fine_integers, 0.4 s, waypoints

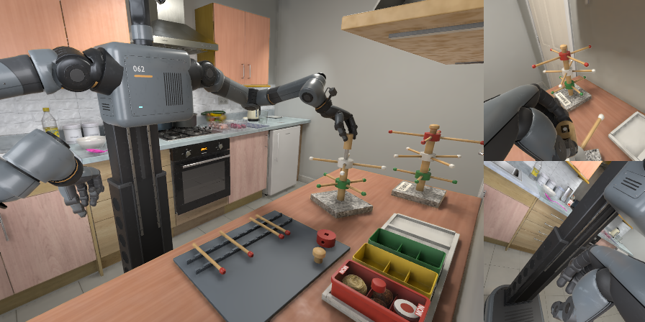R 227 -298 189, -15 12 -98, -76 62 19, 22, tips 17 27 123, 25 66 125, 6 66 124, -13 40 66. L 584 494 289, 44 -12 -89, -32 -95 -3, 19, tips 17 -28 123, 25 -63 125, 6 -63 125, -14 -43 56. Base. Camera 873 -457 474, -62 72 -30, 76 65 0
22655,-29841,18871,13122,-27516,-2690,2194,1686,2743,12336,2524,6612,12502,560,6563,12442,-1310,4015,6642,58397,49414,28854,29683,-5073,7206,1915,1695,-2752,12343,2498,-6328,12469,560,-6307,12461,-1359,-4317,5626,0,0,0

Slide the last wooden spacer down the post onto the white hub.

22657,-29830,18875,13121,-27513,-2690,2250,1687,2754,12336,2504,6664,12482,560,6483,12414,-1314,4014,6652,58428,49395,24601,29685,-5069,7230,451,2221,-6737,10545,2297,-4316,11667,560,-4223,11456,-1343,-4274,5663,-2,1,2
